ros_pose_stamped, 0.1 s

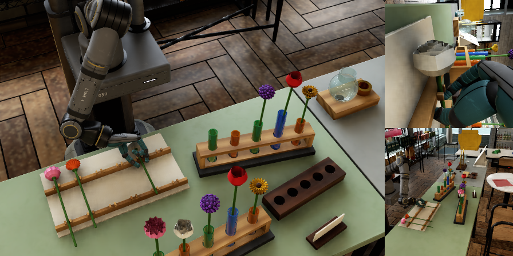R 443 -15 29, 62 24 -74, -5 96 26, 8, tips 13 25 104, 13 54 106, 6 37 62. Base. Camera 1240 -207 1102, -60 26 -75, 40 92 0
pose: {position: {x: 0.4428, y: -0.0150, z: 0.0289}, orientation: {x: 0.018, y: 0.934, z: 0.133, w: 0.331}}
gripper: {position: 0.0082}
thumb: {thumb_x: 0.0131, thumb_y: 0.0248, thumb_z: 0.1045}
index: {index_x: 0.0129, index_y: 0.0542, index_z: 0.1058}
middle: {middle_x: 0.0056, middle_y: 0.0370, middle_z: 0.0618}
base: {forward: 0.0000, left: 0.0000, turn_left: 0.000}

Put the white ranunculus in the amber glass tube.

pose: {position: {x: 0.4429, y: -0.0148, z: 0.0294}, orientation: {x: 0.019, y: 0.933, z: 0.134, w: 0.332}}
gripper: {position: 0.0030}
thumb: {thumb_x: 0.0126, thumb_y: 0.0288, thumb_z: 0.1045}
index: {index_x: 0.0134, index_y: 0.0487, index_z: 0.1058}
middle: {middle_x: 0.0056, middle_y: 0.0370, middle_z: 0.0615}
